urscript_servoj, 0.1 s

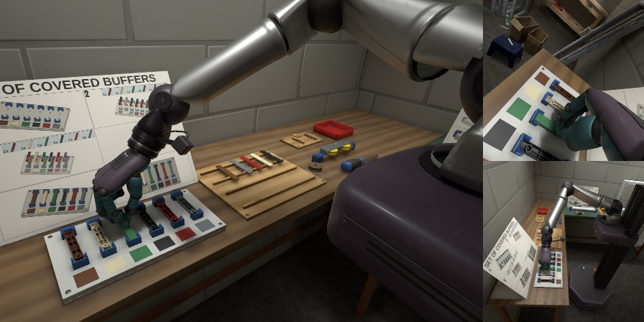R joints 9 78 57 90 -42 27 -50, 460 340 33, 0 0 -100, -12 99 0, 0, tips 15 43 123, 24 49 125, 6 49 124, -10 43 56, -22 42 51. Torso joints 749. Base. Camera -32 405 398, 74 -50 -45, -53 -85 6
servoj([0.1626, 1.3616, 0.9926, 1.5641, -0.7394, 0.4686, -0.8737])
rq_move(255)
set_thumb([0.015, 0.043, 0.123])
set_index([0.024, 0.049, 0.125])
set_middle([0.006, 0.049, 0.124])
set_ring([-0.010, 0.043, 0.056])
set_little([-0.022, 0.042, 0.051])
set_torso([0.749])
set_base([0.000, 0.000, 0.0000])

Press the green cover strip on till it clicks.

servoj([0.2157, 1.3230, 1.0234, 1.5948, -0.7225, 0.5064, -0.8900])
set_thumb([0.017, 0.051, 0.120])
set_index([0.022, 0.047, 0.123])
set_middle([0.006, 0.047, 0.122])
set_ring([-0.011, 0.042, 0.057])
set_little([-0.021, 0.042, 0.052])
set_base([0.000, 0.000, -0.0001])
